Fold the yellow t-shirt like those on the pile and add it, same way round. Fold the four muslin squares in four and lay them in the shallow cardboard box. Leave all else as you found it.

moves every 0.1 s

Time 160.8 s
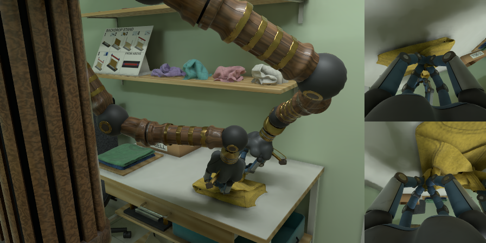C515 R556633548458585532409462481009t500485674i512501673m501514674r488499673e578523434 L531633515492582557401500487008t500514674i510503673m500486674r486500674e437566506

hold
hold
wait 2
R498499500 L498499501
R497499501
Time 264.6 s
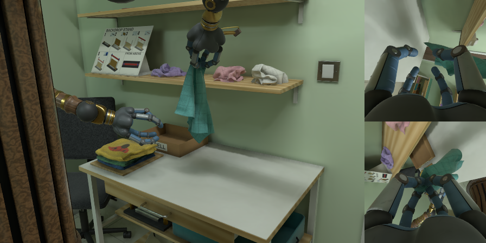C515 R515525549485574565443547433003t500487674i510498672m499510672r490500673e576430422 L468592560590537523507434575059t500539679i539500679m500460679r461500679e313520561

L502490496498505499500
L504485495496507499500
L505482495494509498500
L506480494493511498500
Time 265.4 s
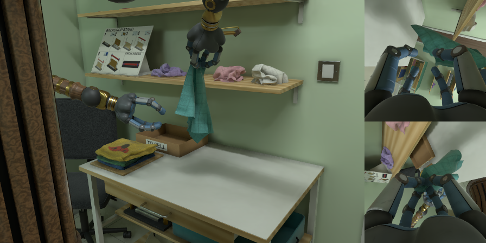C515 R515525549485574565443547433003t500487674i510498672m499510672r490500673e576430422 L473578556594533493525447581059t500539679i539500679m500460679r461500679e311512565

L506480494494511498500
L506480494494510497500
L506480494494510497500
L506482495494509498500
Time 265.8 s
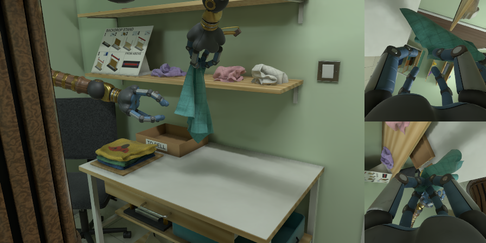C515 R515525549485574565443547433003t500487674i510498672m499510672r490500673e576430422 L475569553593529475536453581059t500539679i539500679m500460679r461500679e312513566

L505485496495508498500
L503488496497506498500
L502492497498504499500
L501495497
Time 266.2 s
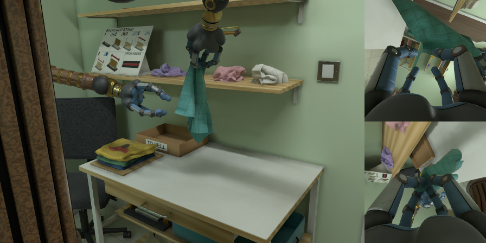C515 R515525549485574565443547433003t500487674i510498672m499510672r490500673e576430422 L477564551590525465543457579059t500539679i539500679m500460679r461500679e315514567

hold
hold
L500500499
hold
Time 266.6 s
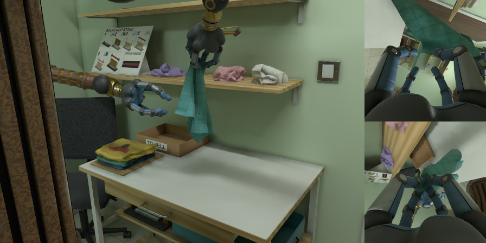C515 R515525549485574565443547433003t500487674i510498672m499510672r490500673e576430422 L477563551590525464543457579059t500539679i539500679m500460679r461500679e315514567

hold
hold
L504501497i499500500m500501500
L509502494t500498500i498500500m500502500r502500500
L515504491t500496498i494500498m500505498r505500498
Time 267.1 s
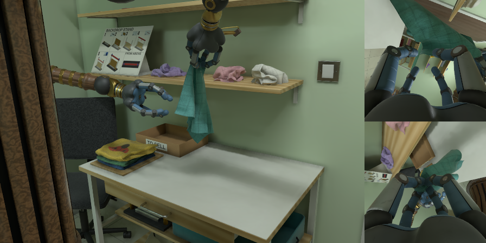C515 R515525549485574565443547433003t500487674i510498672m499510672r490500673e576430422 L479564550590525464543457579058t500539679i539500679m500461679r461500679e317515568

L519505489t500497500i497500500m500502500r502500500
L521505488499500500500t500498499i497500499m500503499r502500499
L520505489t500495498i492500497m500508497r507500497
L518505490t500501500i499500500m500499500r499500500
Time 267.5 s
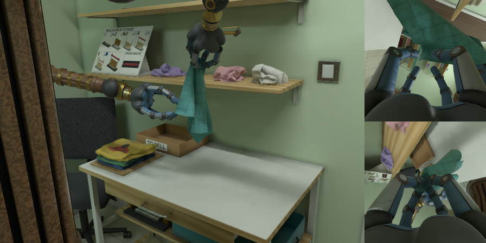C515 R515525549485574565443547433003t500487674i510498672m499510672r490500673e576430422 L488567546590524464543458580049t500534678i533500678m500466677r465500677e325518572

L515504490t500497499i495500498m500504499r504500499
L511503493t500502502i502500502m500498502r497500502
L507502495t500500501i499500500m500501500r501500500
L504500497t500494498i490500497m500509497r509500497
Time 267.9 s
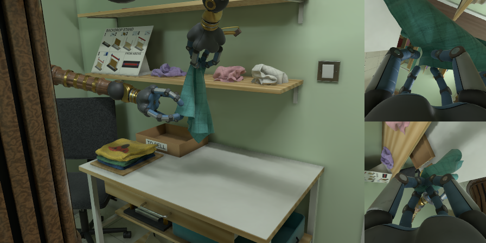C515 R515525549485574565443547433003t500487674i510498672m499510672r490500673e576430422 L494568543590524464543458580048t500535679i532500678m500467678r466500678e331520574

Lt500499500i500500501m500500501r499500501
Lt500496498i495500498m500505498r505500498
Lt500501502i504500503m500497503r497500503
Lt500501501i501500501m500499501r498500501
Lt500497499i494500498m500506498r505500498
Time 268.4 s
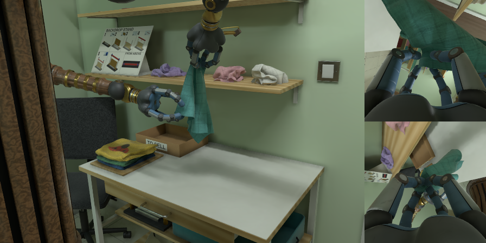C515 R515525549485574565443547433003t500487674i510498672m499510672r490500673e576430422 L495568543590524464543458580042t500532678i529500678m500470678r468500678e332519574

Lt500499500i500499500m500501500r500500501
Lt500496499i494500498m500506498r506500498
Lt500501501i502500502m500498502r497500502
Li501500501m500499501r499500501
Lt500494497i491500496m500509496r509500496
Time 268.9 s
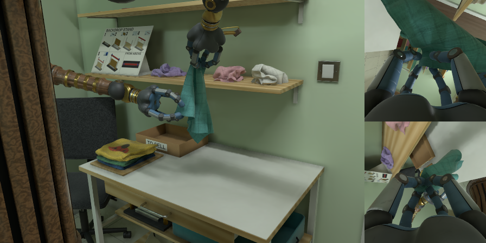C515 R515525549485574565443547433003t500487674i510498672m499510672r490500673e576430422 L495568543590524464543458580037t500530678i526500678m500473678r470500678e332519574

Lt500499501i502500501m500500501r500500501
Lt500499500i498500499m500502499r502500499
Lt500495498i492500496m500508496r508500496
Lt500500501i501500501m500499501r499500501
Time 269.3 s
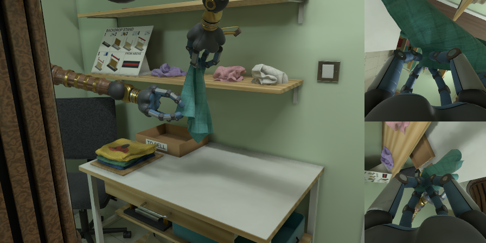C515 R515525549485574565443547433003t500487674i510498672m499510672r490500673e576430422 L495568543590524464543458580028t500526677i521500676m500478676r476500676e332519574

Lt500497499i497500499m500504499r504500499
Lt500503502i506500504m500494504r494500504
Lt500500501i501500501m500498501r499500501
Lt500494497i492500496m500508496r508500496
Lt500501500i501500500m500499500r499500500
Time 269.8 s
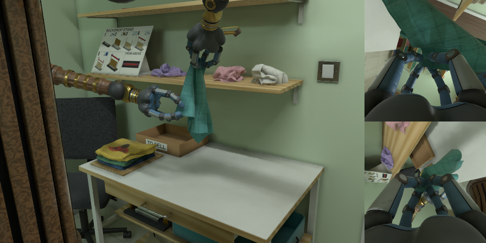C515 R515525549485574565443547433003t500487674i510498672m499510672r490500673e576430422 L495568543590524464543458580021t500522676i518500675m500481675r479500675e332519574

Lt500496499i494500498m500506498r506500498
Lt500493497i490500495m500510495r510500495
Lt500490495i487500493m500513493r514500493
Lt500502503i507500505m500494505r495500505
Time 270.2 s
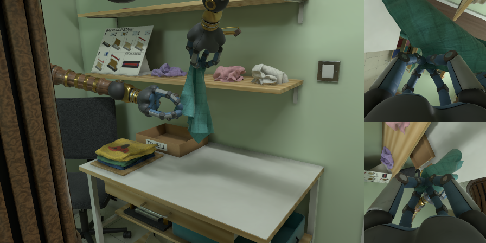C515 R515525549485574565443547433003t500487674i510498672m499510672r490500673e576430422 L495568543590524464543458580008t500516673i511501672m499488672r487500672e332519574

Lt500506504i507499505m501493505r492500505
Lt500499500i497499499m501503499r502500499
Lt500488494i482500490m500517490r516500491
Lt500501502i503500503m500497503r497500503
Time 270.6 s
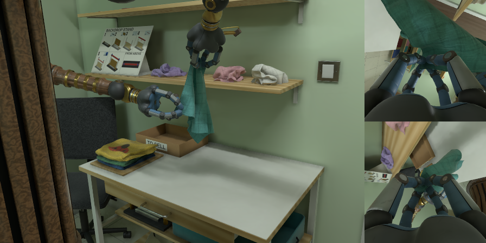C515 R515525549485574565443547433003t500487674i510498672m499510672r490500673e576430422 L495568543590524464543458580006t500514674i511502673m499489673r488500673e332519574

Lt500503504i510499505m501493505r494500506
Lt500500501i499498500m501501500r500500501
Lt500489494i484500491m501515491r515500491
Lt500499501i501500502m500499502r500500501
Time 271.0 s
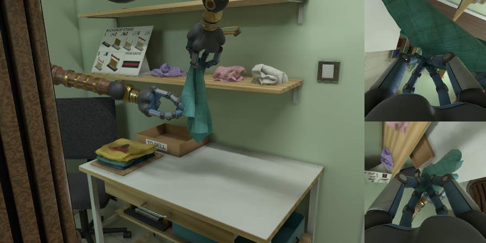C515 R515525549485574565443547433003t500487674i510498672m499510672r490500673e576430422 L495568543590524464543458580005t500513675i511501675m499488674r487500675e332519574

Lt500503502i504500502m501496502r496500502
Lt500496498i493498496m501507496r507500496
Lt500486491i480499487m500520487r520500487
Lt500486492i480500488m500520488r520500488
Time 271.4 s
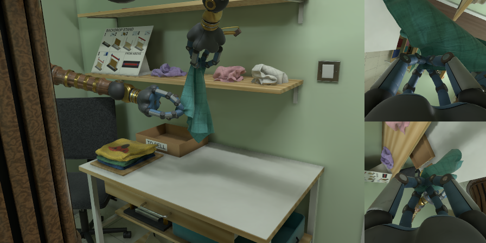C515 R515525549485574565443547433003t500487674i510498672m499510672r490500673e576430422 L495568543590524464543458580003t500512675i510501674m498490674r489499674e332519574

Lt500504502i505499503m501495503r494501503
Lt500498500i497499499m501503499r503501499
Lt500491495i488498492m501512492r513501493
Lt500486491i480499486m501520486r520500487
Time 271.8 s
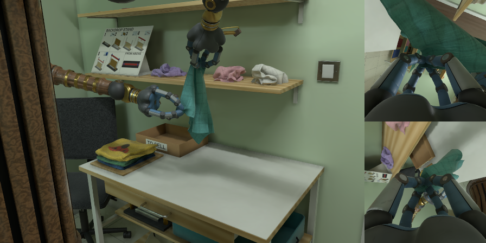C515 R515525549485574565443547433003t500487674i510498672m499510672r490500673e576430422 L495568543590524464543458580003t500512676i511501675m499489675r488499675e332519574

Lt500482488i475499482m501525482r525501482
hold
Li475499483m501524483r525501483
hold
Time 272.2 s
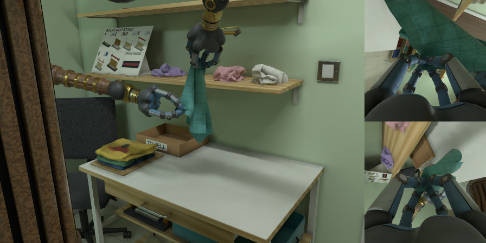C515 R515525549485574565443547433003t500487674i510498672m499510672r490500673e576430422 L495568543590524464543458580002t500511676i510501674m499490674r489499675e332519574

hold
Lr525501482
hold
hold
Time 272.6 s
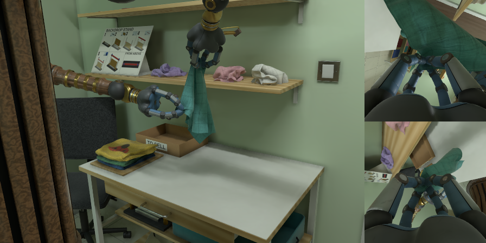C515 R515525549485574565443547433003t500487674i510498672m499510672r490500673e576430422 L495568543590524464543458580002t500511676i510501674m499490674r489499675e332520574

hold
hold
hold
hold
